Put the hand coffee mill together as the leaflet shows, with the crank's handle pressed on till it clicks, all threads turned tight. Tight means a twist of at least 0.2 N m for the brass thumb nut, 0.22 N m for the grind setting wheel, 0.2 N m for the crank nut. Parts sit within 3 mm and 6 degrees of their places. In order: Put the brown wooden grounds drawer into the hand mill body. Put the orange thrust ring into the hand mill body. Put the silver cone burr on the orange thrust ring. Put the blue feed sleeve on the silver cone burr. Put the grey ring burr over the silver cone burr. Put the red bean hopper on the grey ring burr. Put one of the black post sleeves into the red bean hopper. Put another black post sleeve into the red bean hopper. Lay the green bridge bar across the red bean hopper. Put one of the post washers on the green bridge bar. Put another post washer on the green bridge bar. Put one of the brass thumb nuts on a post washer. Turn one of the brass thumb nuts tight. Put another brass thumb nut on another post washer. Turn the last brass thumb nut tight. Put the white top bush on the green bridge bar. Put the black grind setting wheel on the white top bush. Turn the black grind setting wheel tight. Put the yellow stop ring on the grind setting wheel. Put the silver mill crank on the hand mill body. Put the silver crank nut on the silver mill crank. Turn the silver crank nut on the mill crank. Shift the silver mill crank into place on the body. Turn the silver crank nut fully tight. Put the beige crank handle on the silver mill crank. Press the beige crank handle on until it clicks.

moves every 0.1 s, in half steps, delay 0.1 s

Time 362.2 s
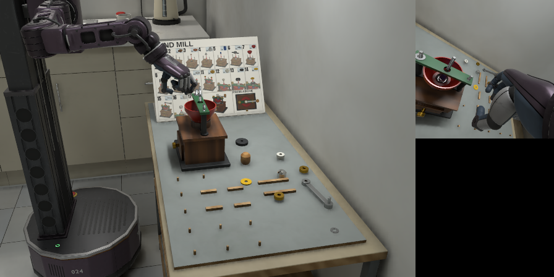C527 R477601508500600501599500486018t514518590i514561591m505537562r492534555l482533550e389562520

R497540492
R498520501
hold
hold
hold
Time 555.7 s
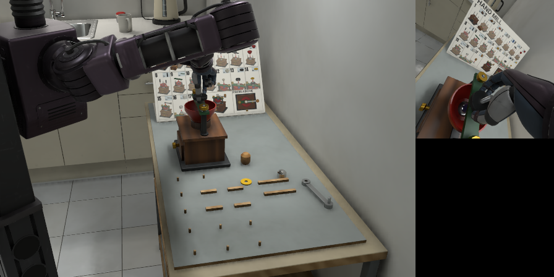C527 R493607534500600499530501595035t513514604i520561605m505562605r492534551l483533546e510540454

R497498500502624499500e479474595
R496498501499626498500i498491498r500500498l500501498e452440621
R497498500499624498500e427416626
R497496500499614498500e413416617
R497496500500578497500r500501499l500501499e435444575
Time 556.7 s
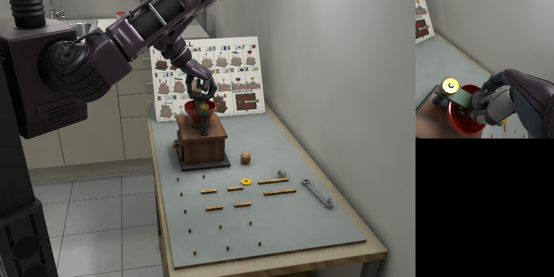C527 R493607534500600500600500502035t514514604i519561605m505561605r492535548l482535543e494524484

hold
R497496502500502500500
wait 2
R496496501500502500500t501512498i500494499m500493498r500501500e493492505
R496496501500498500500t500504500i500498500m500498500e491486501
R497496502500458500500t500499500i500501500m500501500r500499500e504484475
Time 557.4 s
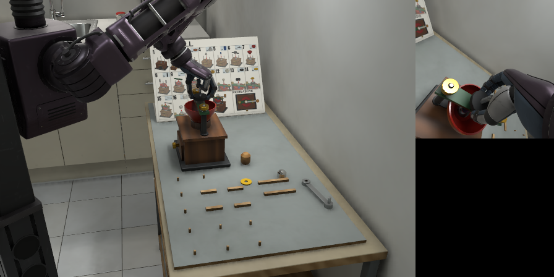C527 R493607534499600500600501501035t514514604i520561605m505561605r492535547l482535543e493524484

R497498502500412500500t500497500i499503500m500503500r500499500
R496500498500382500500t500496500i500505500m500504500e565532394
R496500498500374500500t500497500i500504500e582574372
R497500500501374502500t500499500m500503500e577596366
R500500500501378502500i500501500r500500502l500498502
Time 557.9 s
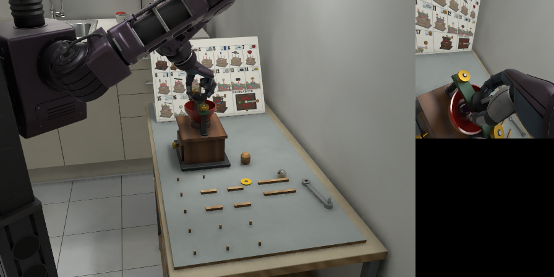C527 R492607534500600499571501571044t514509605i520566605m505566606r492535547l482535543e506533462

R498500501500392500500t499501500i500501500r500499505l500499504
R496498501500408500500
R496498501501420502500l500500502e500498476
R498498501501424502500r500500502l500500503e510526479
R500498503503424500500i500501500e519564482
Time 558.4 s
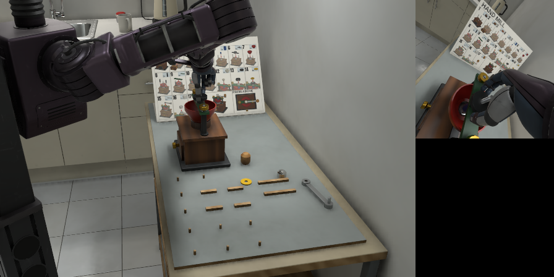C527 R492607534500600499504501600045t513510605i520567605m505568606r492534552l482533546e508535452

R497500502502422499500r500500503l501500503e522586487
R496500501500416500500t500505500i500495500m500494499
R494500499500402500500
R494498499501406502500t500505500m500494500
R496498501501438502500t499500500i500495500m500495500
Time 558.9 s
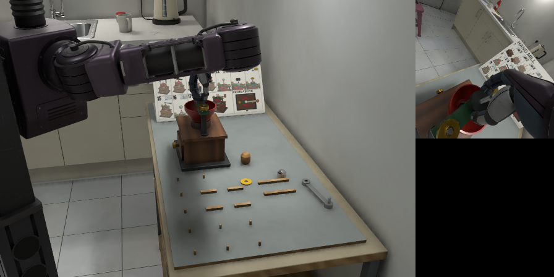C527 R493607534501600499441501581039t513512605i520564605m505563605r492534555l483533550e512551453

R496498501500492500500i500495500m500501500
R497500500499554498500t500504499i500499500m500499499
R499500498499592498500t500512498i500498499m500497498r499500499l500500499e496454456
R499500498502598499500t502517497i499495499m500493498r500500497l500500498
R497498500502588499500t503517497i499492498m500491498e487432485
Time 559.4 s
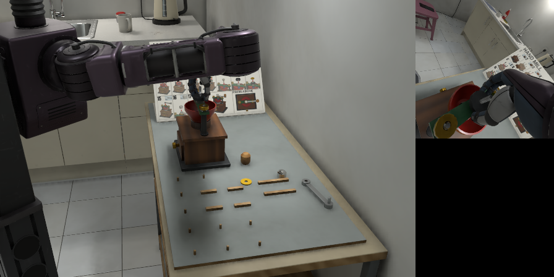C527 R493607534500600499445501584037t512513604i520563605m505562605r492534555l483533550e512551452

R496498501502582499500l500500498
R496498501500582500500r500500498l500500498e487452509
R496498501500584500500r500500498
R496498501500590500500t504516497i499493499r500500498l500500498
R498498501500604500500
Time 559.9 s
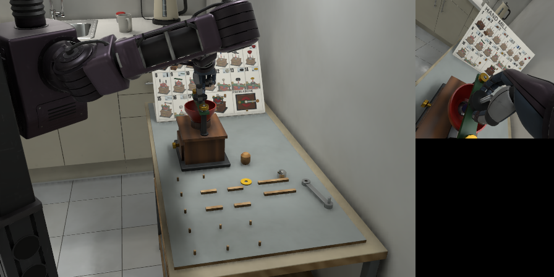C527 R493607534500600499519501598035t511514604i520562605m505562605r492534551l482533546e509539453

R498498501500618497500r500500498l500501498e492496576
R496498501500626497500e474468603
R494498502499624498500e448434621
R496498501499622498500t504516497r499501498l500501498e421414628
R497496500498610497500e412420612
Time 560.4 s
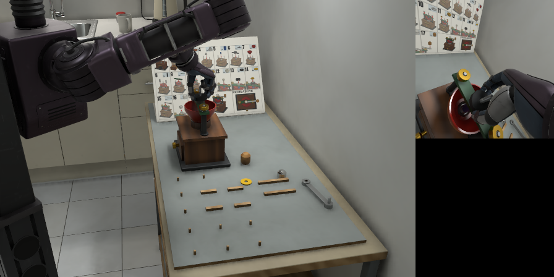C527 R493607534499600500587501550035t512514604i520562605m505561605r492534549l482534544e505534469

R498496501499570496500
hold
R498496501500506500500r500501500e493494507
hold
hold
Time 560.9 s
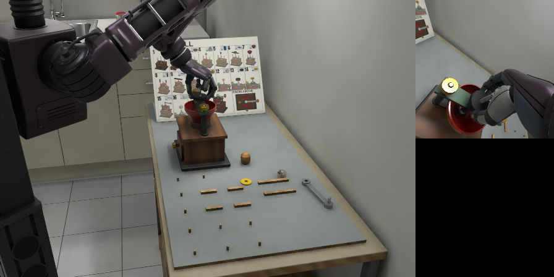C527 R493607533500600501600500502035t513514604i520562605m505561605r491535547l482535543e493524484

R498498504500502500500t503515498m499493498e493494505
R498498504500498500500t501507499i500497499m500497499e491490504
R498498504500460500500t500499500i500501500m500501500e504488478
R498498504498414501500t500498500i500503500m501503500
R497500502498382501500t500496500i500505500m501504500e565532397
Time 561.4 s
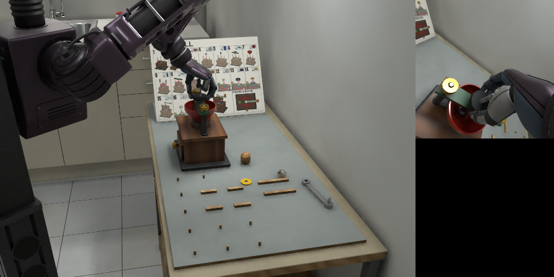C527 R493607534500600501600500508037t513513604i520563605m505562605r492535547l482535543e492522483

R494500499498374501500e583574374
R496500498500376500500t500499500m500504500r500500501l500500501e577594369
R499500498500380500500e554586385
R498500501500394500500r500500502l500499503
R497500502500406500500r500500503
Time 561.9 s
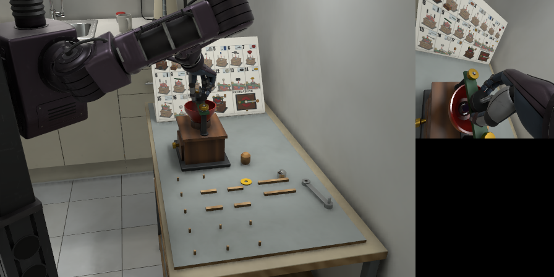C527 R492607534500600499548501588045t513510604i520567605m506567605r492535548l481535543e508536457

R497498502501416502500t499500500r500499503l501498504
R500498503501420502500r500498503l500500503e507524483
R500496503503420500500r500498503l500500501e516558484
R498500501501420502500t500502500i500499500m500499500r500500504l500499503e520586491
R497500500501410502500t500505500i500495500m500495500
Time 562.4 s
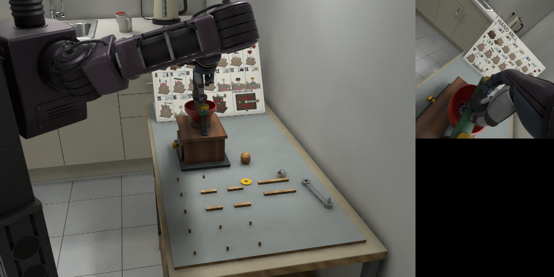C527 R492607534500600499478501598045t513510604i520567605m506568605r492533553l482534548e510542450

R494500499500398500500t500505500
R493498500503410500500t500505500i500495500m500495500
R494498502503446500500t500499500i500501500m500495500
R497498502500506500500t500505499i500499500m500498499
R498500501498564497500t499512498i500496499m500497498r500500498l501501498
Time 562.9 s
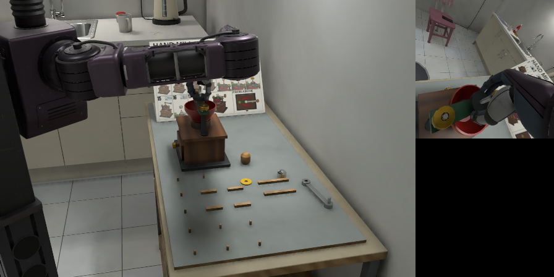C527 R493607534499600500422499563038t514512605i520563605m506562606r492534556l482532550e512555456

R499500498499598498500t500519497i499493499m499494498e495446455
R496498498502598499500i499493499r500500497
R496498501502588499500t504517497i499492499m500492499l501500498
R496498501500584500500i499491499m500491498r500500498e487446502
R496498501500584500500m500492498r500500498l500500498
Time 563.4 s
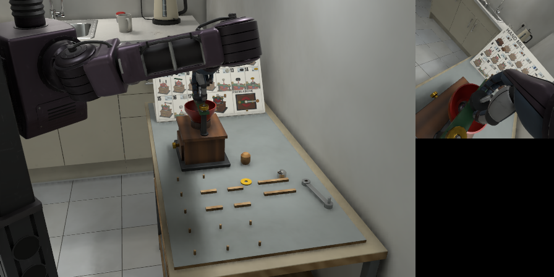C527 R493607534500600499482501598035t511515604i520563605m505562605r492534553l483533548e510542450

R496498501500586500500t505517497r500500498l500500498
R496498501500596497500
R496498501500610497500i499491498r500500498l500500498e496498561
R497498502500622497500e486480588
R495498503500626497500e461444615
